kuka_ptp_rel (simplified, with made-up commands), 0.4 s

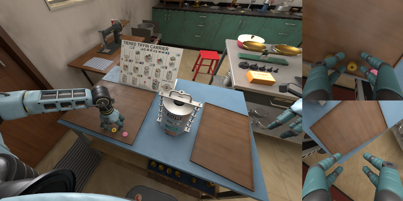R joints 107 74 -95 106 -82 99 -104, 439 -351 232, 0 0 -100, 74 -67 0, 48, tips 19 -32 131, 19 32 131, -19 33 131, -19 -32 131. L joints 82 75 -104 122 -104 73 -25, 375 293 33, 0 0 -100, 28 -96 0, 35, tips 19 25 131, 19 -26 131, -19 -26 131, -19 26 131. Torso joints 664. Base. Head 16 48. Camera 129 21 582, 64 18 -75, 27 -96 0

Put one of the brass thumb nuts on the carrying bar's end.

R: GRIP(48.8)
L: PTP_REL {A1 -0.32, A2 -0.32, A3 -0.46, A4 -0.46, A5 -0.42, A6 -0.66, A7 0.05}
L: GRIP(34.7)
